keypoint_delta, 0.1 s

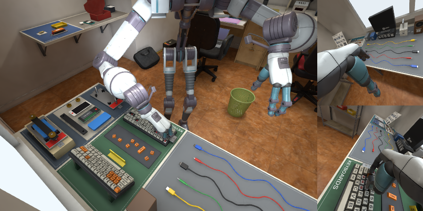R 15 683 495, 8 99 8, 72 0 -70, 1, tips 24 42 133, 27 71 136, 9 55 82. L 400 432 479, 0 100 0, -8 0 100, 119, tips 21 14 152, 30 -130 154, 6 -130 154. Base. Camera 722, -1 70 72, 100 1 0

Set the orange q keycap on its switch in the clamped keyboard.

R499504499504500497497500504t500503499i501496498m500500500 L500500500
